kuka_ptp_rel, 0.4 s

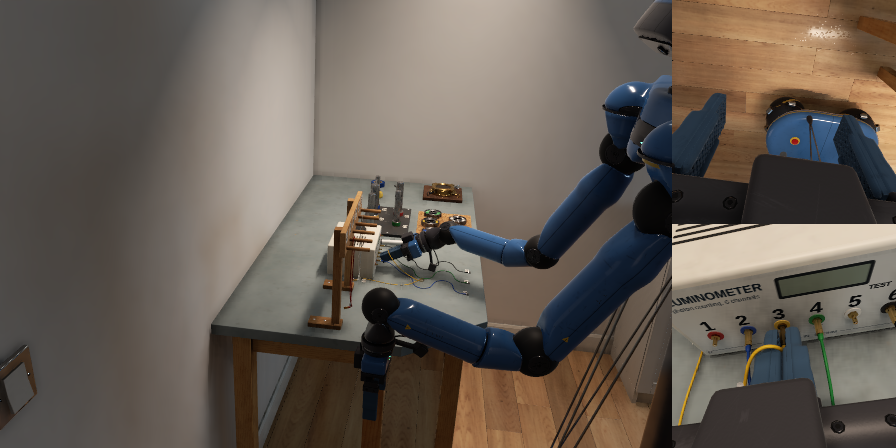R joints 33 21 67 51 -44 -61, 679 -458 43, 88 7 -47, 9 -100 0, 5. L joints 8 25 85 0 -110 -8, 571 285 58, 0 0 -100, 0 -100 0, 94. Torso joints 657. Base. Camera 409 1351 888, 22 -90 -37, -97 -25 3

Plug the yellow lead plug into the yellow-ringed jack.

R: PTP_REL {A1 -0.51, A2 0.95, A3 -1.46, A4 0.08, A5 0.71, A6 -0.10}
R: GRIP(0.3)
L: PTP_REL {A1 0.01, A2 0.02, A3 -0.06, A4 0.00, A5 0.03, A6 -0.01}
SET_base({forward -0.2, left 0.0, turn_left -0.04})
